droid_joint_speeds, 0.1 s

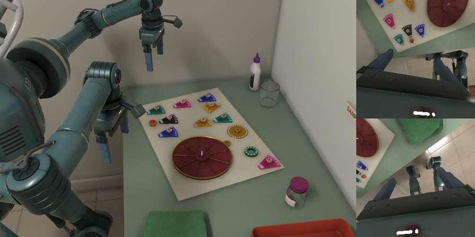R joints 103 8 -83 100 -75 97 -86, 349 45 311, 0 0 -100, 0 -100 0, 110. L joints -36 86 61 109 95 -115 17, 321 480 318, 0 0 -100, 0 -100 0, 110. Torso joints 309. Base. Camera 708 -614 963, -22 76 -62, 97 25 -3

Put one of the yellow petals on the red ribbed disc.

[0.01, 0.00, 0.01, 0.03, 0.01, 0.00, 0.03, 0.00, 0.02, -0.03, 0.02, 0.03, 0.00, -0.03, 0.01, 0.00, 0.000, 0.231, 0.022, -0.23]
